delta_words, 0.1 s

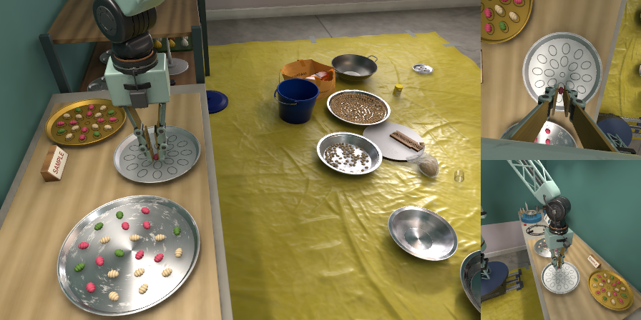R -212 594 674, 0 100 0, 99 0 13, 14. Camera 658, 0 68 73, 100 0 0

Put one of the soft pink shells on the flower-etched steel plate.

R left 1 down 17 close 1
